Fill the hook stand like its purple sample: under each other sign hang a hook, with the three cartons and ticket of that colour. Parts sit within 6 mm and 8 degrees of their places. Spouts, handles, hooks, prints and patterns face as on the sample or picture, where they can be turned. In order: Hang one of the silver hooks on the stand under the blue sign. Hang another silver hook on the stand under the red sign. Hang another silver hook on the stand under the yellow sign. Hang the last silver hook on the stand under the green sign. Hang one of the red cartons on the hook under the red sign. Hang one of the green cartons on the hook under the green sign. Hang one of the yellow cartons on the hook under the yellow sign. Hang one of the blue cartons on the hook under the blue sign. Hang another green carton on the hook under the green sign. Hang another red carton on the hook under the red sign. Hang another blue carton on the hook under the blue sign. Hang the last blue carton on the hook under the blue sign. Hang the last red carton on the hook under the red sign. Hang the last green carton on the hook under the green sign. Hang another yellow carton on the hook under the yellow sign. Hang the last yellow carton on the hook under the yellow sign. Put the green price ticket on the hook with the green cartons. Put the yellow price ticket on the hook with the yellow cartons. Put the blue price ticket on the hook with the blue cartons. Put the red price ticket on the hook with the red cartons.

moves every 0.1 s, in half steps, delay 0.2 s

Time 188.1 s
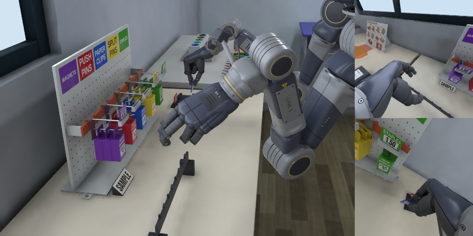C523 R510614595489599500408490538000t515536624i517549625m507544566r490541558l479540552e597617578 L499589436464582544577500563059t515490624i524416625m506416626r490460566l478461559e562615457

R487446410494500500500m500501498r499501498l500501499
R482448411494500500500
R476450411495500503500
R472452410495500503500
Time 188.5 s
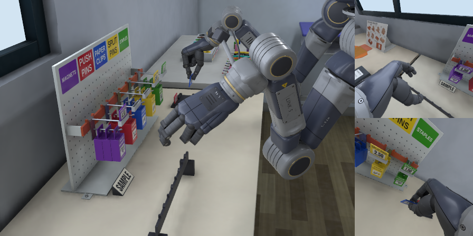C523 R507602575488599496408491539000t515536624i517549625m507545563r490542556l478541551e587613577 L499589435464582544577500563059t515490624i524416625m506416626r490460566l478461559e562615457

R468454412493498502500
R462456412
R457460415496500502500
R452464417495500503500
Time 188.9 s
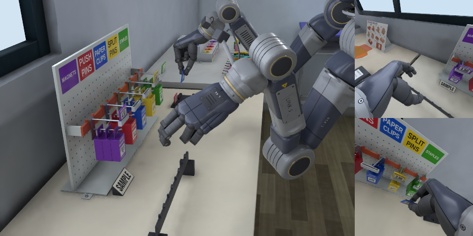C523 R499592556487599492408491539000t515536624i517549625m507545563r490542556l478541551e573605572 L499589435464582544577500563059t515490624i524416625m506416626r490460566l478461559e562615457

R447468418495500503500e452454467
R443472419495500503500e455452467
R440480428495500503500
R443490438495500503500
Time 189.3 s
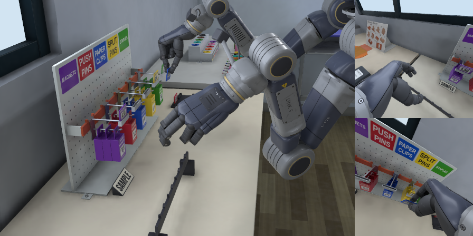C523 R487585537485598488409491539000t515536624i517549625m507545563r490542556l478541551e562595564 L499589435464582544577500563059t515490624i524416625m506416626r490460566l478461559e562615457

R454504453
R468516470
R485514487t502510497i501497499r500501500l500501500
R497504497
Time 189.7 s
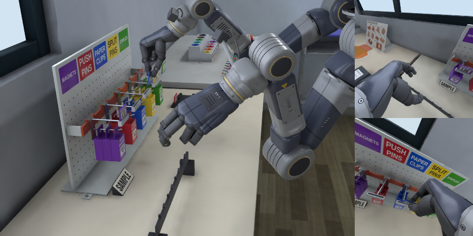C523 R477586526484598486409491540000t515536624i517549625m507545563r490542556l478541551e558589557 L499589435464582544577500563059t515490624i524416625m506416626r490460566l478461559e562615457

hold
R503500503
hold
hold
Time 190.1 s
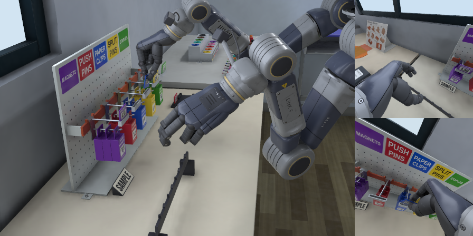C523 R476587525484598486409491540000t515537624i518550625m507545563r490543556l478542551e558589557 L499589435464582544577500563059t515490624i524416625m506416626r490460566l478461559e562615457

hold
R503500505
hold
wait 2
R500498503498498493500
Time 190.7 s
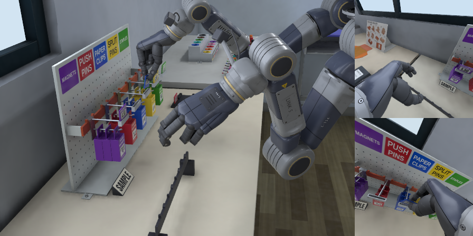C523 R476587526484598486409491540000t515537624i518550625m507545563r490543556l478542551e558590557 L499589435464582544577500563059t515490624i524416625m506416626r490460566l478461559e562615457

R497496503498498487500
R495494503498500487500
R497498503498498487500
R500506503
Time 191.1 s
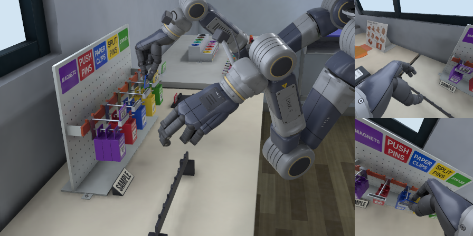C523 R475587526490598485408496539000t515537624i518550625m507545563r490543556l478542551e556586556 L499589435464582544577500563059t515490624i524416625m506416626r490460566l478461559e562615457

R502514501
R502516501
R502512504
R503508508501502498500
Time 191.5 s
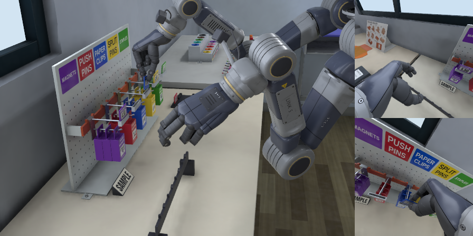C523 R475589526494599484408501538000t515537624i518550625m507545563r490543556l478542551e556586556 L499589435464582544577500563059t515490624i524416625m506416626r490460566l478461559e562615457

R503504508504502498500
R503504500515500497500
R501504490525500495500
R499506489523500491500
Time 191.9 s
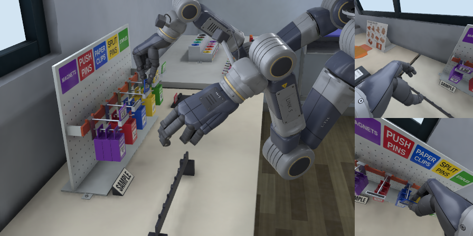C523 R475591527495599487408501539000t516537624i518550625m507545563r490543556l478542551e556586556 L499589435464582544577500563059t515490624i524416625m506416626r490460566l478461559e562615457

R498506490516500490500
hold
hold
hold
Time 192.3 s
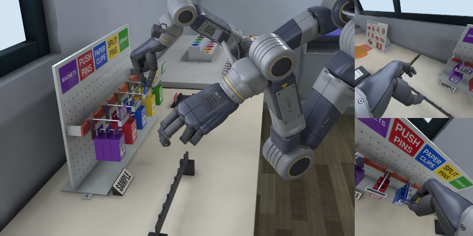C523 R474592525502600502408501539000t516537624i518550625m507545563r490543556l478542551e554581552 L499589435464582544577500563059t515490624i524416625m506416626r490460566l478461559e562615457

Rt501505498i500498499
Rt500499500i500501500
Rt500498500
Rt500498500i500503501
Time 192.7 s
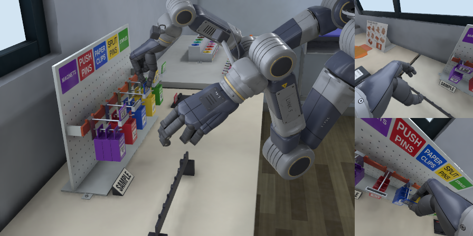C523 R474592526501600502408501539000t515536624i517550625m507545563r490543556l478542551e554581552 L499589435464582544577500563059t515490624i524416625m506416626r490460566l478461559e562615457

Rt500498500i499505502
Rt500493500i498514501m500499503r500499502l500499501
Rt500492500i498514500m500499507r500500504l501497503
Rt500496500i499510499m500498505r500499504l500499504
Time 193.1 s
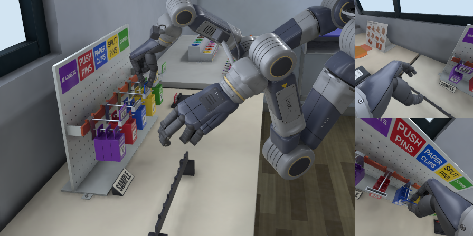C523 R474592525501600502408501539001t515533624i517553626m507545563r490543556l478542551e554581552 L499589435464582544577500563059t515490624i524416625m506416626r490460566l478461559e562615457

Rt500501500i499504500m500498504r500499503l501499503
Rt500503500i499500500m500499504r500497504l500501504
R500488506m500500502r500498504l501499504
R500466513m500500502r500499504l501499504
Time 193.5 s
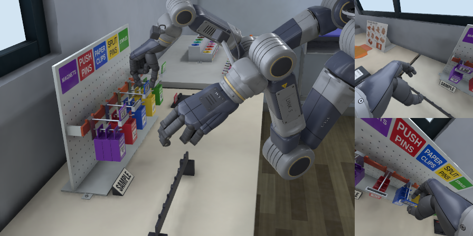C523 R474592525501600502408501539010t515528624i515565626m507542570r490541561l478540555e554581552 L499589435464582544577500563059t515490624i524416625m506416626r490460566l478461559e562615457

R497452531m500501502
R492450556502500501500
R489462580500500503500
R492476596m499501501
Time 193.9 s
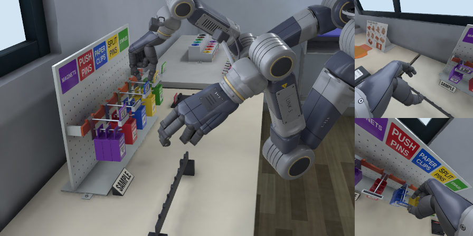C523 R473585530501600502408500539009t515530624i515564626m507543573r490540566l479539559e552577555 L499589435464582544577500563059t515490624i524416625m506416626r490460566l478461559e562615457

R495492604500500503500
R501504603m500500501
R506514600502500504500e519524561
R511522601
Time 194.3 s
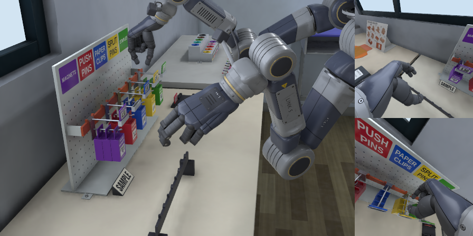C523 R471581551500600502408499539009t515530624i515564626m506544574r490540566l479539559e553579566 L499589435464582544577500563059t515490624i524416625m506416626r490460566l478461559e562615457

R515530600500498503500
R520534596
R526540593500500503500
R528544590502500504500
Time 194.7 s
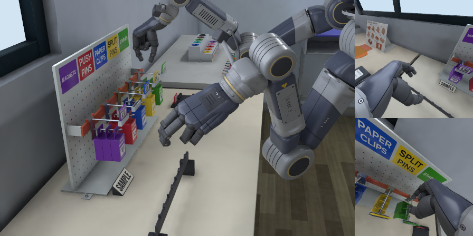C523 R473587572497600503408496538009t515530624i515564626m507543574r490540566l479539559e559586578 L499589435464582544577500563059t515490624i524416625m506416626r490460566l478461559e562615457

R531548584502500504500
R533552581500500503500
R537556579500500503500
R540558576500500503500
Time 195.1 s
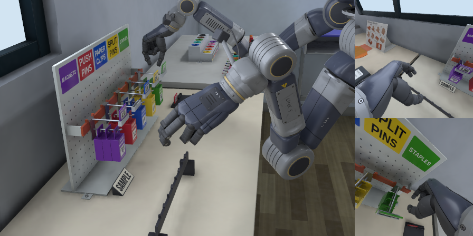C523 R479597591495600503408494538009t515530624i515564626m507543574r490540566l479539559e569596585 L499589435464582544577500563059t515490624i524416625m506416626r490460566l478461559e562615457

R541562572500500503500
R541566566500500503500
R540568558500500503500
R538570548
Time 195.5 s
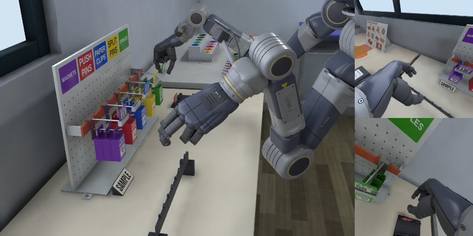C523 R487610608493600503408492538009t515530624i515564626m507543574r490540566l479539559e581605587 L499589436464582544577500563059t515490624i524416625m506416626r490460566l478461559e562615457

R531564534502500501500
R522554521
R512538510
hold
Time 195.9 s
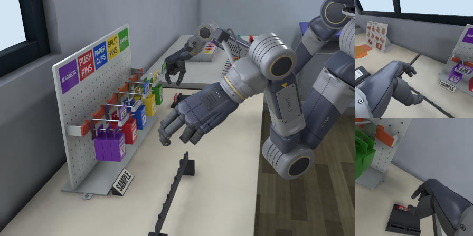C523 R494625617491600503408491538009t515530624i515564626m507543574r490540566l479539559e590611585 L499589436464582544577500563059t515490624i524416625m506416626r490460566l478461559e562615457

R502502501
hold
hold
hold
hold
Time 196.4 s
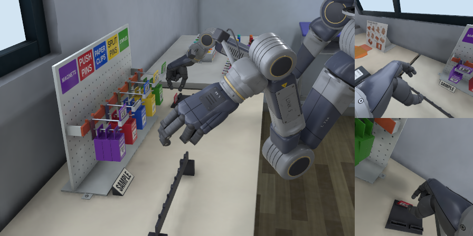C523 R495629619491600504408491538009t515530624i515564626m507543574r490540566l479539559e590612585 L499589436464582544577500563059t515490624i524416625m506416626r490460566l478461559e562615457

R501496496
hold
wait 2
R503518500
R503538500t500504500i501495500
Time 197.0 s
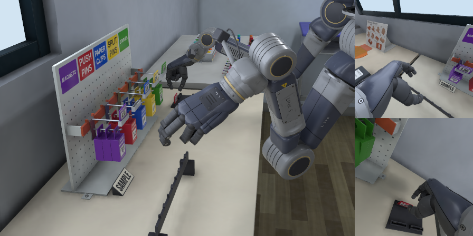C523 R495628618491600504408491538009t515530624i515564626m507543574r490540566l479539559e590612585 L499589436464582544577500563059t515490624i524416625m506416626r490460566l478461559e562615457

R503542500t500505500i501494500
R501532498i501494500
R501518498t500504500i501494500
Rt500504500i501494500
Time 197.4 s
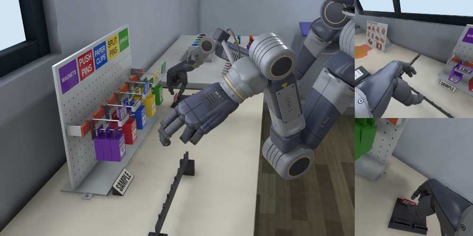C523 R495635618492600504408491538003t515533624i516559626m507543574r490540566l479539559e592614583 L499589436464582544577500563059t515490624i524416625m506416626r490460566l478461559e562615457

Rt500504500i501494499
Rt500504500
Ri500499500
Rt500504499i500495499m500500499
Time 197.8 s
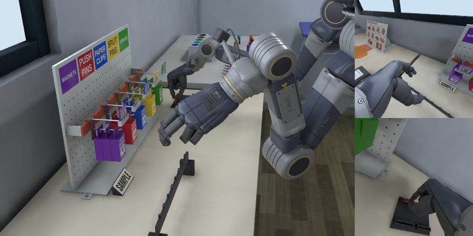C523 R495637618491600504408491538000t515537625i517553626m506543574r490540566l479539559e593614583 L499589436464582544577500563059t515490624i524416625m506416626r490460566l478461559e562615457

Rt500507497i501490496m500500497r500501498l500500498
Ri502489496r500500497l501500497
R503496500t501509497i502489496m500500497r500500497
R503482500i501490497m500500497r500500497l501501497
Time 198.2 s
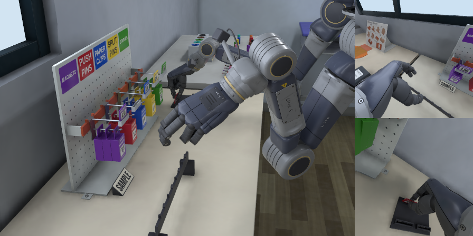C523 R495637618491600504408491538000t515538624i517552626m507543572r490540565l479539558e593614583 L499589436464582544577500563059t515490624i524416625m506416626r490460566l478461559e562615457

R504466495m500500497r500500497e495492512
R507446482499500502500m500500497r500500497l500500498
R512432468m500500497r500501497l500500498
R514422449497500500500
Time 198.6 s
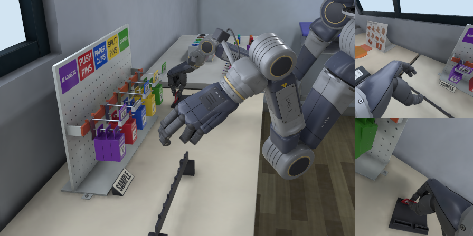C523 R495632617491600504408491538000t515538624i517551625m507543569r490540561l479540555e592613584 L499589436464582544577500563059t515490624i524416625m506416626r490460566l478461559e562615457

R516418435496500502500m500500497r500501497l500501498
R517418425496500502500
R515422421496500502500
R513424417494500500500m500501498r500501499l500501499
